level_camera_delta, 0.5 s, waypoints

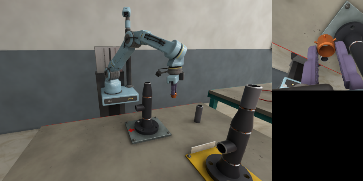R 195 202 592, 7 100 -4, -47 -1 -88, 25. Base. Camera 406, 0 32 95, 100 0 0

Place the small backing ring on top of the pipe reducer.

R415410479500553500475 B500500500
